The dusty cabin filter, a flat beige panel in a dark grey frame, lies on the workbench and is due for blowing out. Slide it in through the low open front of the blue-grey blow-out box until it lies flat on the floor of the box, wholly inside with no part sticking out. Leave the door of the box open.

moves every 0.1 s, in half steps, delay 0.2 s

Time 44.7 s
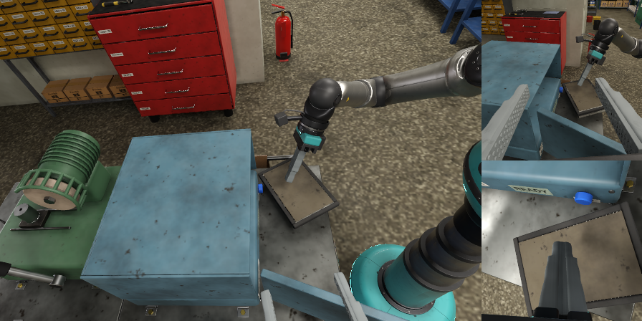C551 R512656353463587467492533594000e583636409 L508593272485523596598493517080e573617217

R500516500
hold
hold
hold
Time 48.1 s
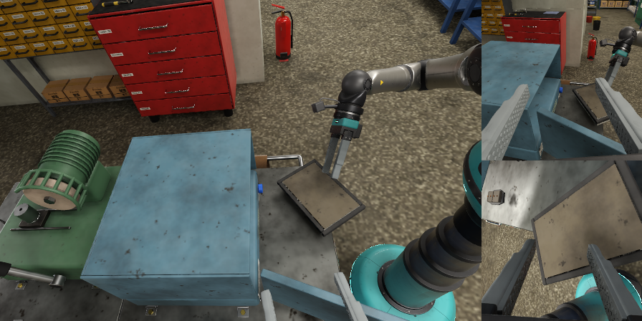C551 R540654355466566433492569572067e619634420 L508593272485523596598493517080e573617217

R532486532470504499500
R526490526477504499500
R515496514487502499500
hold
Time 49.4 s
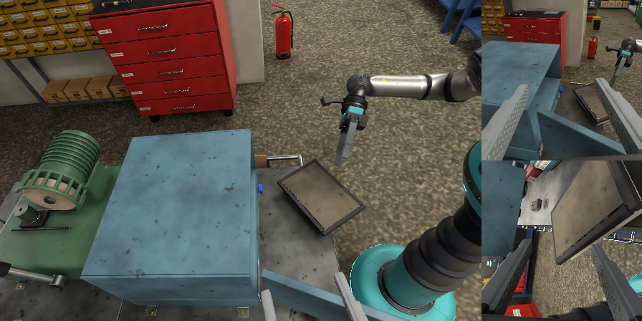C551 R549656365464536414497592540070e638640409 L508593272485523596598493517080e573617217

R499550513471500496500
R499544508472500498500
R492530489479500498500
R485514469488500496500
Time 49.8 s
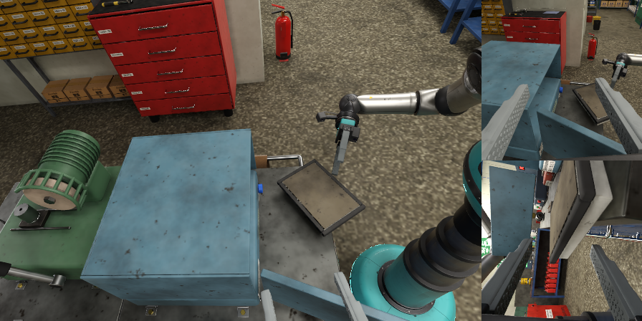C551 R549667368465514408499599516070e634646403 L508593272485523596598493517080e573617217

R483504458492500499500
R484502455494500499500
R485502457496502501500
R486500463497502500500
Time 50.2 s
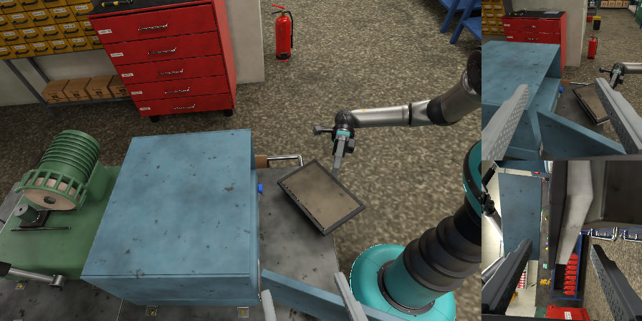C551 R546671363465503406500600503070e629651398 L508593272485523596598493517080e573617217

R492500479497500500500
hold
hold
R500500500500500500460
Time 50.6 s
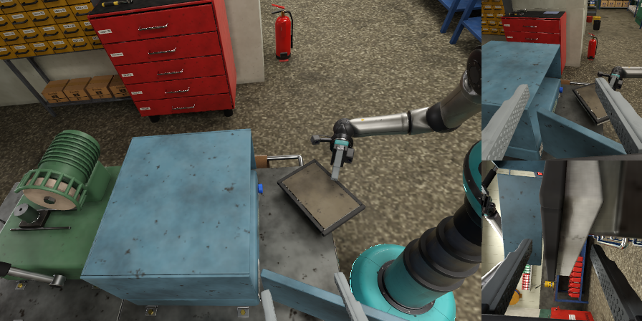C551 R544671355464500407500600500070e628653395 L508593272485523596598493517080e573617217

R500500500500500500460
R500500500500500500460
R500500500500500500467
hold
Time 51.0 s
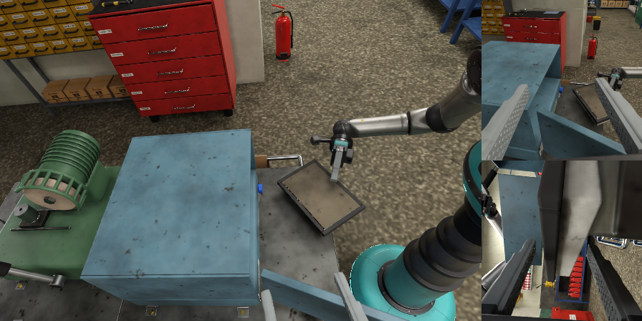C551 R544671355464500407500600500057e628653395 L508593272485523596598493517080e573617217

hold
hold
hold
R499472498500502500500
R495444493500506500500e523496498
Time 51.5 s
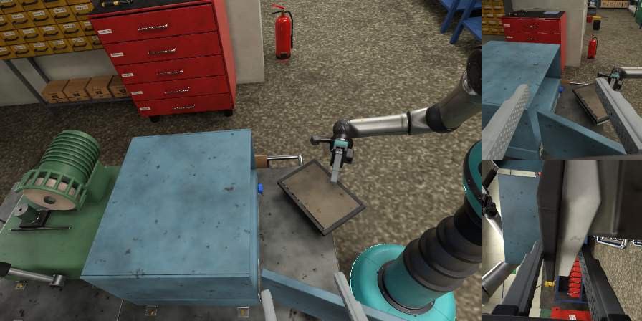C551 R544671355464500407500600500040e628653395 L508593272485523596598493517080e573617217

R486424480500518500500
R476414466500528500500
R465418456498532501500
R451430451498532501500
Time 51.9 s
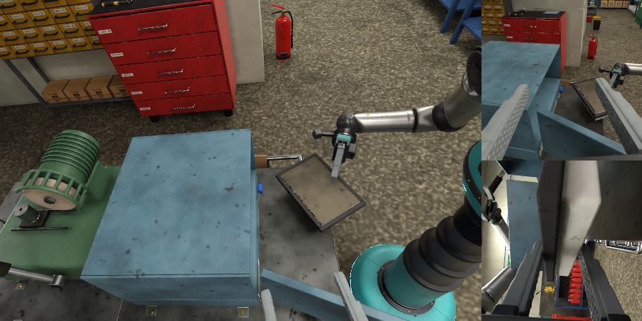C551 R542661353458501409501600501040e633652394 L508593272485523596598493517080e573617217

R433456449498528501500e482520467
R419480447498522501500
R412496444498520501500
R412502444500518500500
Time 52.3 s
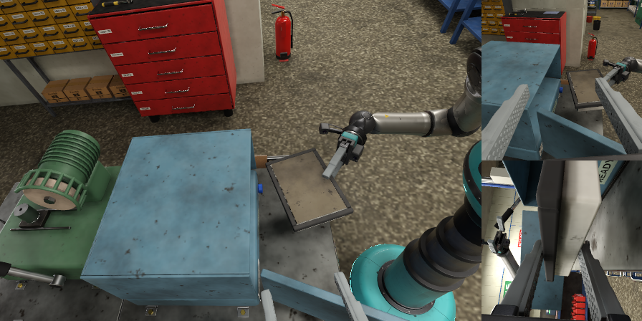C551 R532648343439501421501600501040e636654389 L508593272485523596598493517080e573617217

R411502443501518502500
R412504444501518502500e434522436
R420504448502516499500
R429504454502514499500
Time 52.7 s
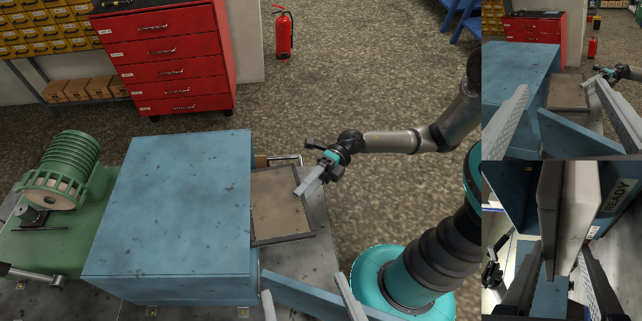C551 R512647331428500431500600500040e621659380 L508593272485523596598493517080e573617217

R449510469501510502500
R470516482
R484522494502502499500
R489522498
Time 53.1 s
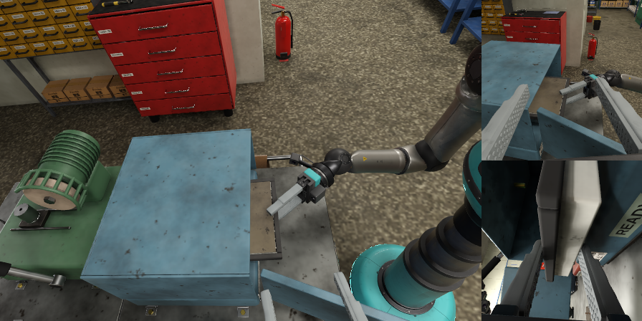C551 R497648323421500439500600500040e610662368 L508593272485523596598493517080e573617217

R493514500
hold
hold
R500500500
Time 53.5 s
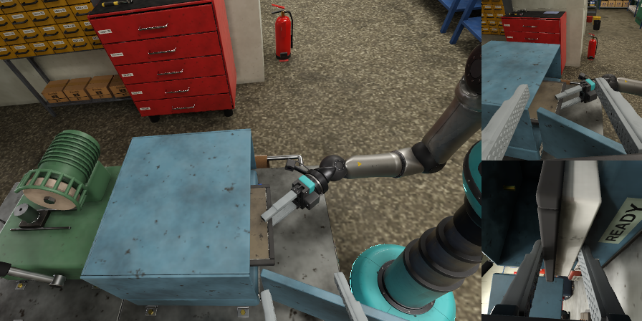C551 R494652322420501440501600500040e608662367 L508593272485523596598493517080e573617217

R500500500500500500520
hold
hold
hold
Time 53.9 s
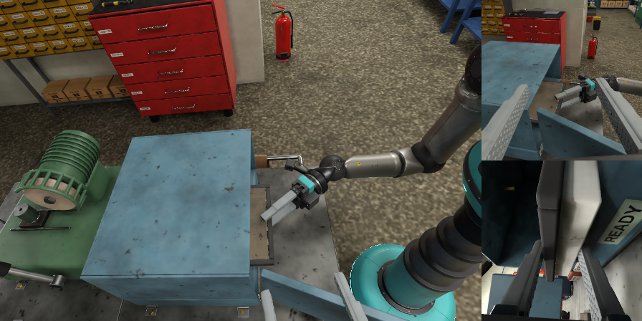C551 R494652322420501440501600500044e608662367 L508593272485523596598493517080e573617217

R504502499
R520500498
R538498498
R546496500
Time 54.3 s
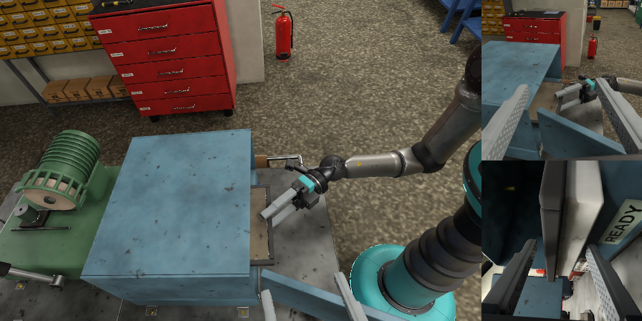C551 R495652322420501440501600500060e609662367 L508593272485523596598493517080e573617217

R544488501
R525464494
R502444489
R479450490498500501500
